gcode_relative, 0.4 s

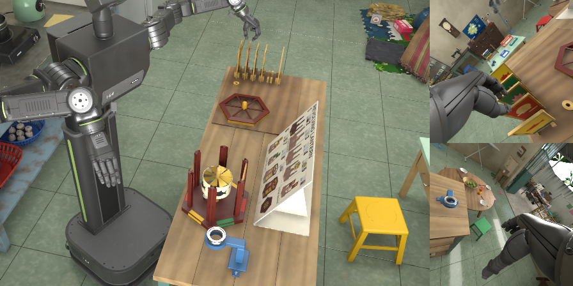R 431 -338 1200, 0 0 -100, 94 -34 0, 81, tips 13 -10 103, 18 89 104, 3 90 105, -11 90 102, -24 88 86. L 163 748 1054, 0 0 -100, -90 -44 0, 18, tips 12 -24 105, 20 -55 105, 5 -55 105, -8 -34 55, -18 -33 50. Base. Camera 1157 -877 2102, -43 61 -67, 79 62 6

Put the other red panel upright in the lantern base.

T2 G91 G1 X1.7 Y-2.2 Z-17.4 A0.0 B0.1 C0.5 S17.4
